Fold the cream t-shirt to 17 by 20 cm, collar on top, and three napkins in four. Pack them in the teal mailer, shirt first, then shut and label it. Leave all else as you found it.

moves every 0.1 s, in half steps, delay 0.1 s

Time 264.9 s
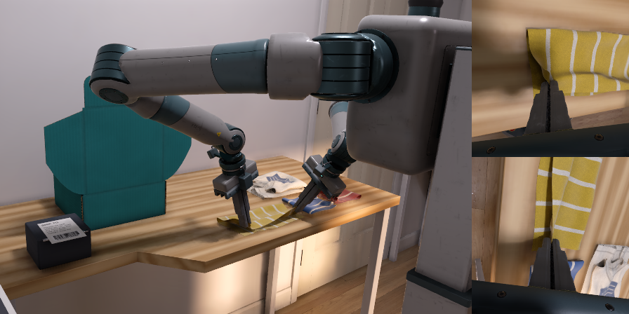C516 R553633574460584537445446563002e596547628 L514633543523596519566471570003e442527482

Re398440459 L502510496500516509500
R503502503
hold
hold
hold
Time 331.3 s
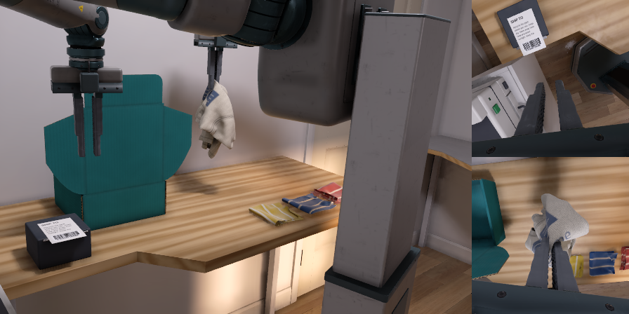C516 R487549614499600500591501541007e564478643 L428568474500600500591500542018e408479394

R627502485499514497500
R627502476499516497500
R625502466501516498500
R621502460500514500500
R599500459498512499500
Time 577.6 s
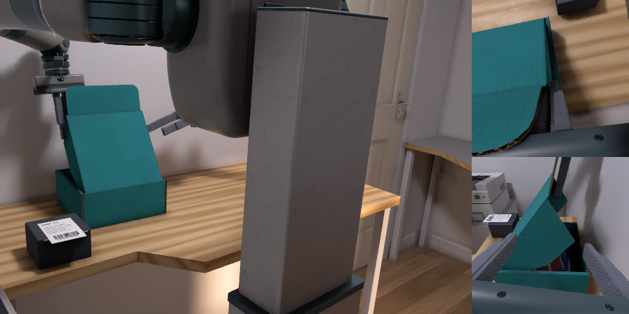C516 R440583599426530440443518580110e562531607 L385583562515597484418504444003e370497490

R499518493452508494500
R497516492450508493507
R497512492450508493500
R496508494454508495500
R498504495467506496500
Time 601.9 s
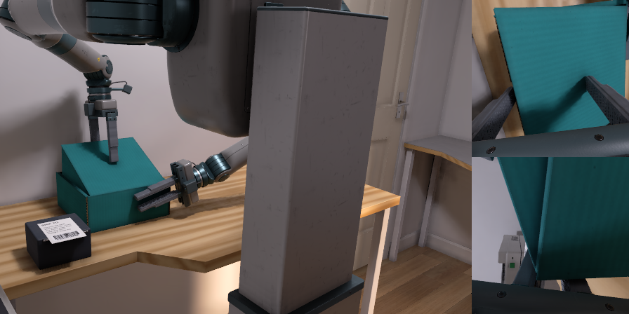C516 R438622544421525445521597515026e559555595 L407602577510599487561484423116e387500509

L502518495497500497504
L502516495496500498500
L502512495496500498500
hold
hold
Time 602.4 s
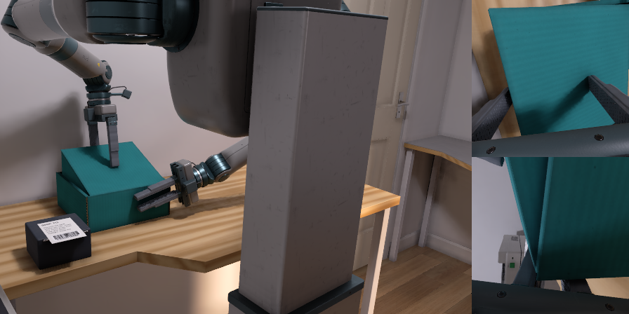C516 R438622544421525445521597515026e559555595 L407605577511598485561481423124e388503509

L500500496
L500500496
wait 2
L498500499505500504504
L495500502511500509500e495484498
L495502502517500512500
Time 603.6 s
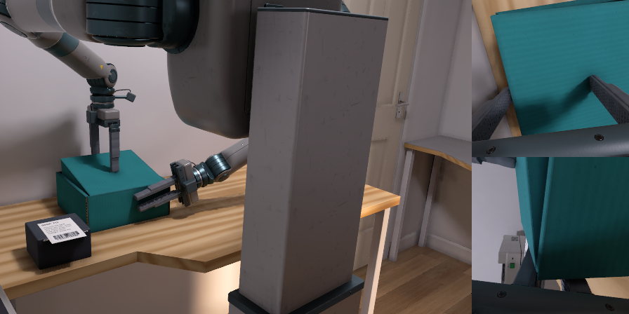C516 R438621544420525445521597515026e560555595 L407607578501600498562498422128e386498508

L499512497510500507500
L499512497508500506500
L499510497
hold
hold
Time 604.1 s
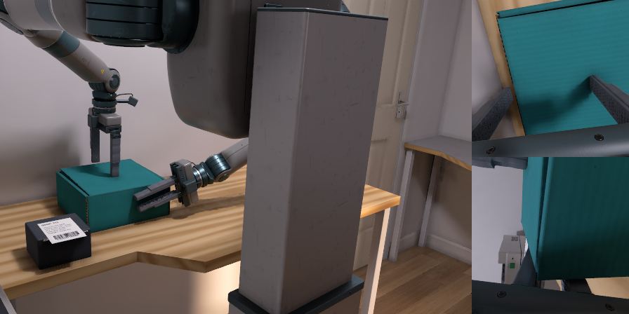C516 R438622544420525445521597514026e560555595 L406609578497600504562505422128e385496507

hold
hold
L501502498
L501504498
L501506498
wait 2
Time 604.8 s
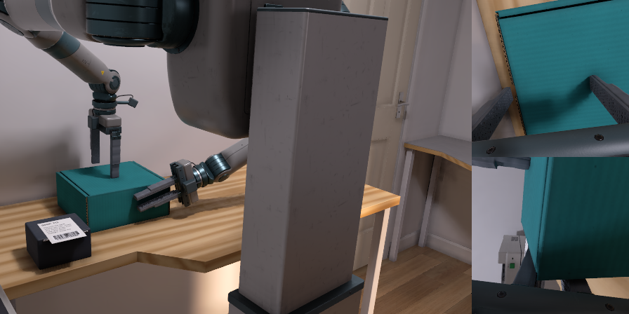C516 R437622544420525445521597514026e560555595 L406610578497600504562505422128e385497507

hold
L499496497
L499488497
L499478497
L501470498
L502474496
hold
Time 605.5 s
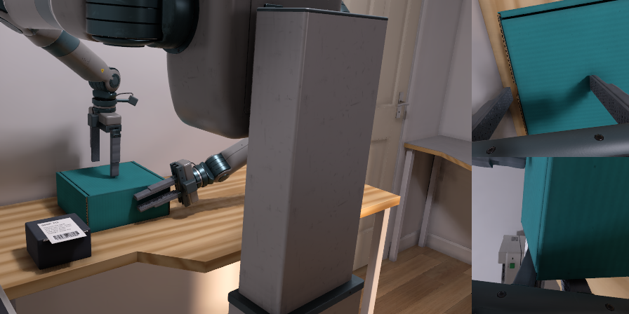C516 R438622544420525445521597514026e560555595 L406608578497600504562505422128e384495507

hold
hold
hold
R510498483 L498478499498500499477
R522496466499498502500 L496460500496500498460
R533492447498498504500 L495442502495500496460
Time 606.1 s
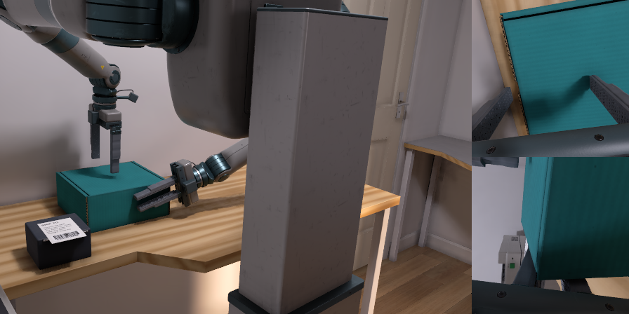C516 R438622544420525445521597514026e560556595 L406606578497600504562505422128e384494506

R537488431498496505500 L497438503494500495460e505476504
R536486413494496508500 L497444503494500495460
R532484398493496510500 L497452501497500497460
R518482385491496511500 L498464499499500497474
R503480381491496511500 L498472499500500500478
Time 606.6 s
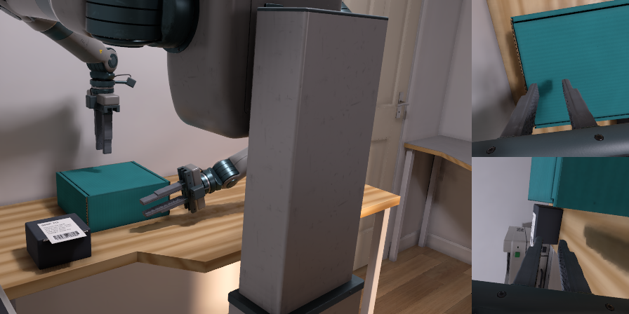C516 R445620530421521443517598512026e566560590 L405595579500600500562500422040e384488506

R478484383491496511500 L499480497
R458490389493498510500 L499488497500500500497
R441492397494498508500 L499492497
R430494401495498506500e430556451
R423496407496498505500e419550451
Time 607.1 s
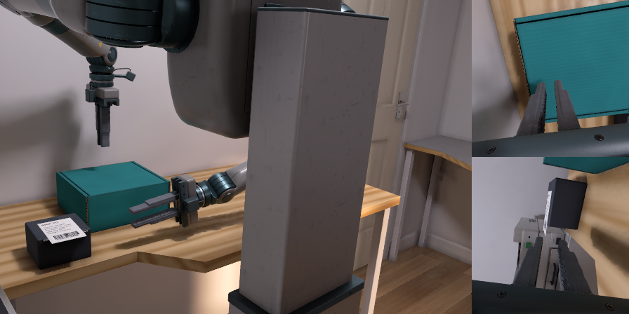C516 R440617507421512440509599507026e563573579 L405591579500600500562500422015e384486505

R421498412498500505500e417546450
R430500427498500504500e428538455
R443500446
R466500469
hold
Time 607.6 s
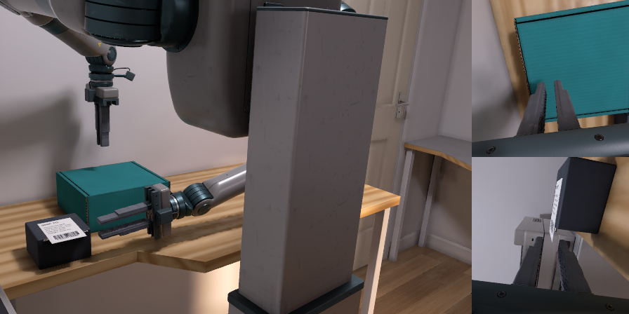C516 R426617491421507439506600505026e549582570 L405591579500600500562500422015e384486505

hold
hold
hold
hold
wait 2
R500500500
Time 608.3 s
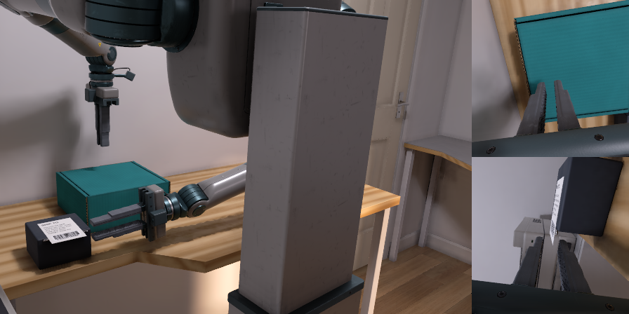C516 R423617489421508439506600505026e547583568 L405591579500600500562500422015e384486505

hold
hold
R501500498
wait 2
R484500486
R466502474
R451504463
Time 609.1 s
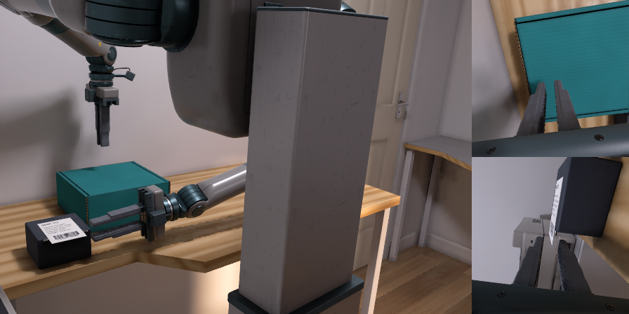C516 R422617489421508439506600505026e546583568 L405591579500600500562500422015e384486505

R448504459
R458504466
R470502474
R483500484
hold
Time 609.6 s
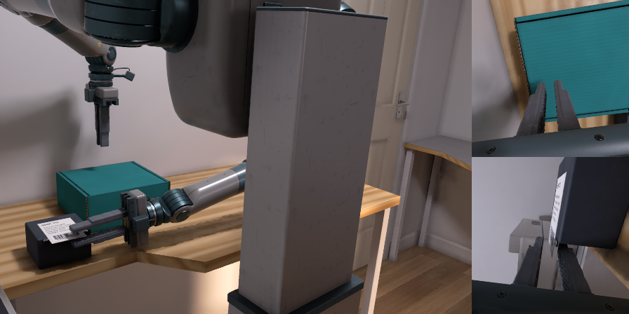C516 R414618482421508439506600505026e538586563 L405591579500600500562500422015e384486505

hold
R501498498500500500486
hold
hold
hold
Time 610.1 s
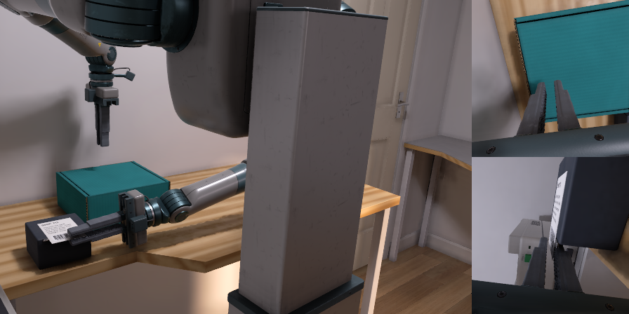C516 R413618482421508439506600505012e537586562 L405591579500600500562500422015e384486505

R501498498500500500488
hold
hold
hold
hold
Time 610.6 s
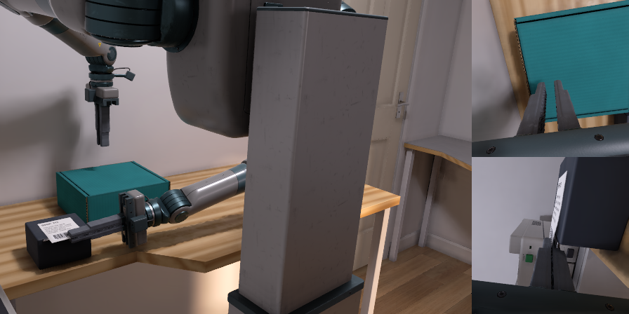C516 R413618482421507439505600504000e537586562 L405591579500600500562500422015e384486505

hold
R501496498496500494500
R500490500490502489500
R500484500483502484500
R499480502480502482500
R499474502479502479500
R497474503479504479500
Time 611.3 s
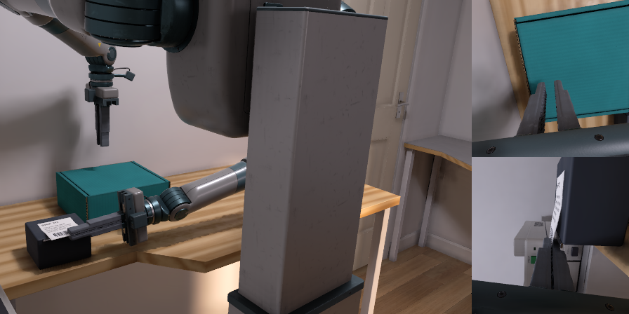C516 R413616482421507439512599496000e536585563 L405591579500600500562500422015e384486505

R497474503479504479500
R498476504481504483500
R499482502488502488500
hold
hold
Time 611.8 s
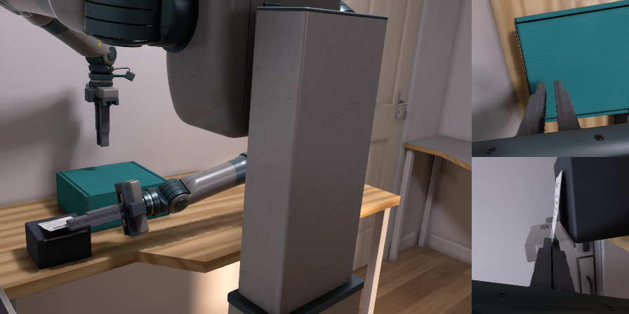C516 R412611483421508439524595481000e535583567 L405591579500600500562500422015e384486505

hold
hold
R502478501504500502500
R506458505506500505500
R515442520510500507500
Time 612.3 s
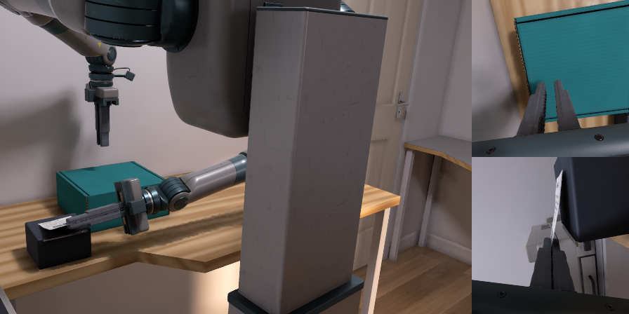C516 R412610483421508439525595481000e535583567 L405591579500600500562500422015e384486505

R527440538511498509500
R537448558509498509500
R547462571506498505500
R550472579505498504500
R551480582
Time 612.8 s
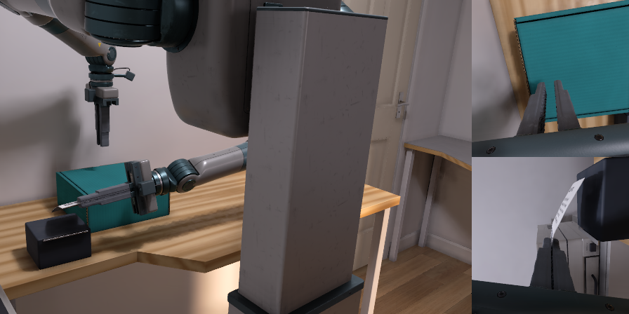C516 R417600492421508439520597487000e541576577 L405591579500600500562500422015e384486505

R548484585504496502500
R545488586504496502500
R541490589
R539494590503498503500
R535494592e532440545
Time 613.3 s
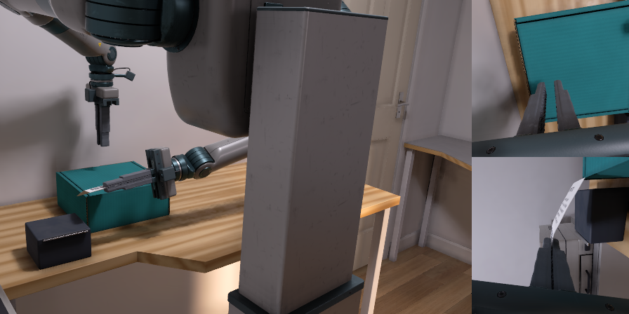C516 R427597509422509438519598490000e550564589 L405591579500600500562500422015e384486505

R534496592
R528496594502500501500
R521496595
R511498597
R503498596502500501500
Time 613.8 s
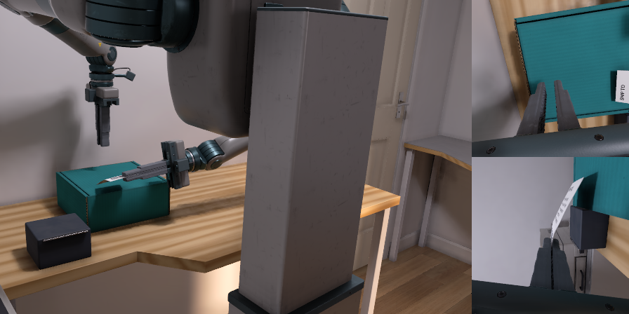C516 R433597529422509438518598491000e557553597 L405591580500600500562500422015e384486505

R489498594
R474500592
R461502588
R453506582e444482512
R455510566e442490507
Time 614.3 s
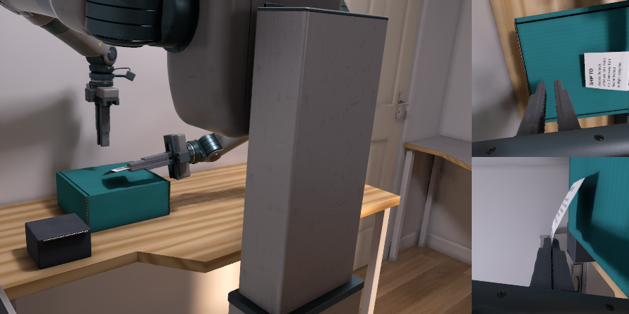C516 R431597548422509438517598492000e555546601 L405591580500600500562500422015e384486505

R464512547
R477508527
hold
hold
hold
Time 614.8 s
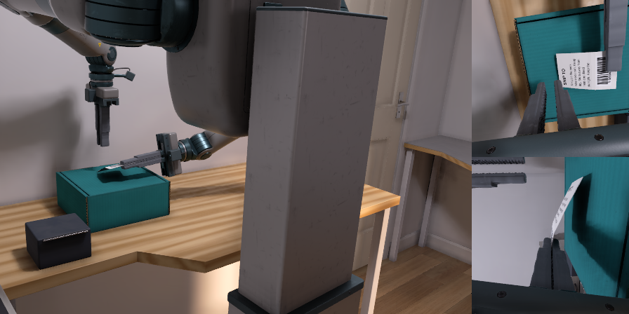C516 R424599558422509438518598492000e547544602 L405591580500600500562500422015e384486505

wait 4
R500498496
hold
hold
R492500499 L502504495
R486502502 L507514490
R486508502 L511528485
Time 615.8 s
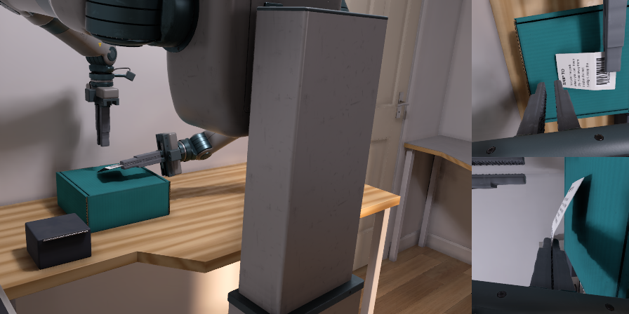C516 R424599558422509438518598492000e547545602 L405591580500600500562500422015e384486505

R491516500498500499500 L514538482
R497522497496500498500 L517546481
R502524496497500497500 L518550480
R502522495497500497500 L517552481
R502518495 L514550484
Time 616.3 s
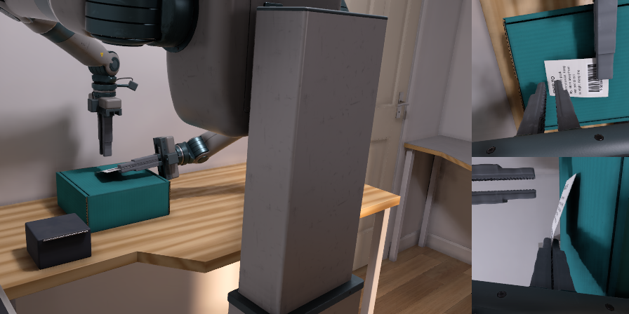C516 R422603559422508438518598490000e544547601 L408599577500600500562500422015e384490506

R501514494 L510544487
R501510494 L507536490
hold
L501510494
hold
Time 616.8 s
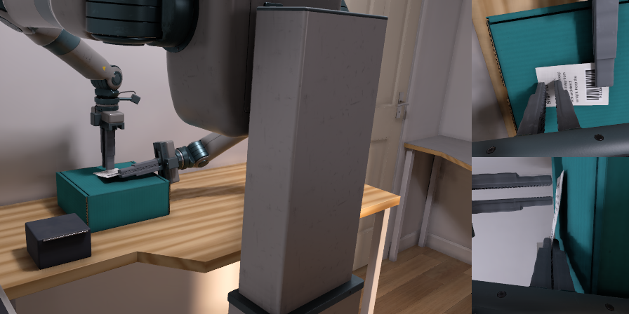C516 R422606558422509438519598489000e543549600 L410608575500600500562500422015e384495506

hold
hold
L501504498500500500486
L501510498
R501498498 L501512498
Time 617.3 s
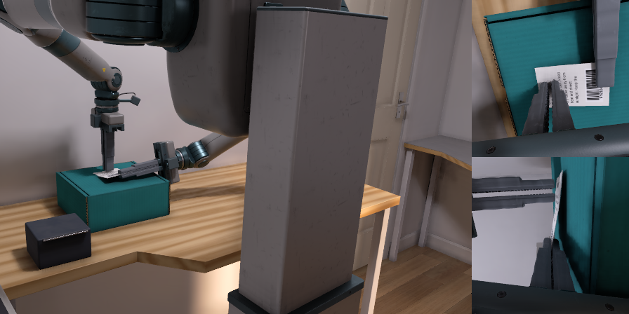C516 R422606558422509438519598490000e543549600 L410609575500600500562500422000e384496506

L501512498
L499508497
L499506497
hold
hold
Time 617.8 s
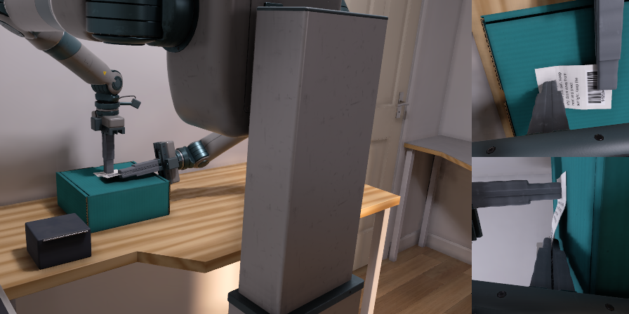C516 R422606558422509438519598490000e543549600 L410611575500600500562500422000e385498507

hold
hold
R499494497500500500513
R499490497500500500520
R499486497
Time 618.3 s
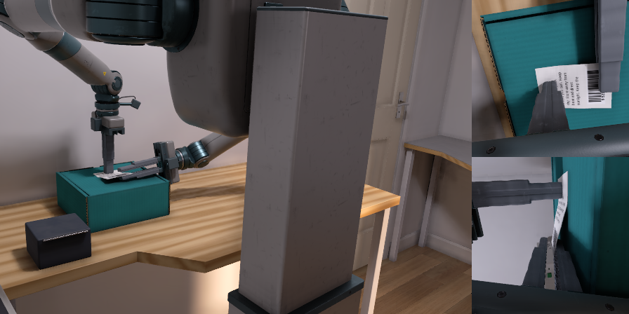C516 R422605558422508438519598489020e543549600 L410611575500600500562500422000e385498507

R502486495504500502500
R514486484505500504500 L502498496
R527490473508500506500
R541492466509500509500
R548492467509500509500
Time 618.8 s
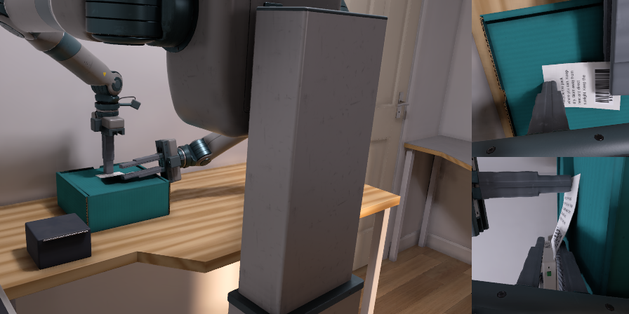C516 R425604556422509438517598492020e546548600 L410611575500600500562500422000e385498507

R537494475
R523496484
R509498491502498501500
hold
R499498497
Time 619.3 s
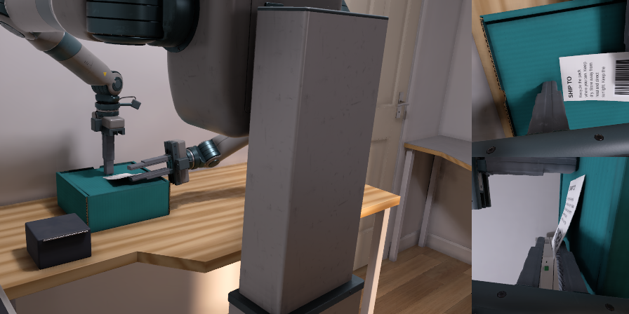C516 R431603553422509438514599496020e553549600 L410611575500600500562500422000e385498507

hold
hold
R501502498495500496489 L499488497
R499506497490502493480 L499478497
R499508497489502491500 L496470498
